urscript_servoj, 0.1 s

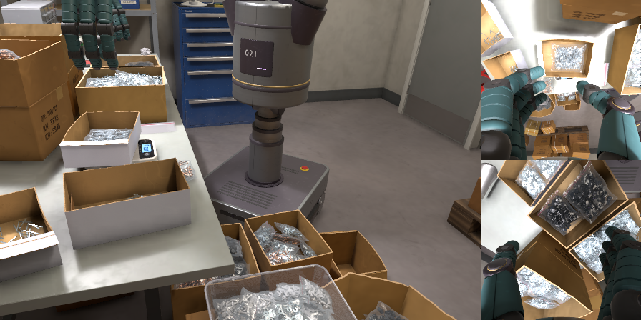R joints 34 18 1 116 -29 38 -102, 485 -533 1006, 0 0 -100, 0 100 0, 202, tips 0 -119 232, 37 116 235, 0 116 235, -37 116 235. L joints -17 69 5 45 -26 74 64, 880 -68 1043, 2 2 -100, -81 -59 -3, 74, tips 0 53 232, 37 -50 234, 0 -50 234, -37 -50 234. Torso joints 163. Camera 1512 672 1239, -78 -42 -46, -49 87 3
servoj([0.5975, 0.3186, 0.0190, 2.0260, -0.4987, 0.6546, -1.7758]) # right
rq_move(0) # right
set_thumb([0.000, -0.119, 0.232]) # right
set_index([0.037, 0.116, 0.235]) # right
set_middle([0.000, 0.116, 0.235]) # right
set_ring([-0.037, 0.116, 0.235]) # right
servoj([-0.2934, 1.2049, 0.0900, 0.7842, -0.4600, 1.2831, 1.1195]) # left
rq_move(161) # left
set_thumb([0.000, 0.053, 0.232]) # left
set_index([0.037, -0.050, 0.234]) # left
set_middle([0.000, -0.050, 0.234]) # left
set_ring([-0.037, -0.050, 0.234]) # left
set_torso([0.163])

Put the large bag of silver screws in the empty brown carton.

servoj([0.5956, 0.2857, 0.0307, 2.0158, -0.4778, 0.7019, -1.7916]) # right
servoj([-0.2957, 1.2013, 0.0888, 0.7840, -0.4579, 1.2869, 1.1193]) # left
set_torso([0.141])
